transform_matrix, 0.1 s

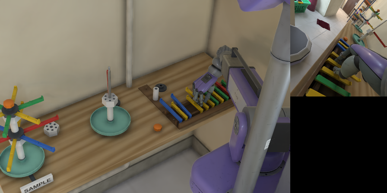R 526 -210 44, -1 0 -100, 0 100 0, 13, tips 15 34 122, 24 62 123, 6 61 123, -8 32 78, -19 32 71. Base. Camera -457 808 1297, 61 -44 -66, -56 -83 3
matrix: -1.000 -0.003 -0.011 0.526 -0.003 1.000 0.004 -0.210 0.011 0.004 -1.000 0.044; gripper: 0.013; thumb: 0.015 0.034 0.122; index: 0.024 0.062 0.123; middle: 0.006 0.061 0.123; ring: -0.008 0.032 0.078; little: -0.019 0.032 0.071
base: 0.000 0.000 0.000

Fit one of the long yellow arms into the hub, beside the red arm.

thumb: 0.015 0.033 0.122; index: 0.024 0.061 0.123; ring: -0.009 0.031 0.078; little: -0.018 0.032 0.070
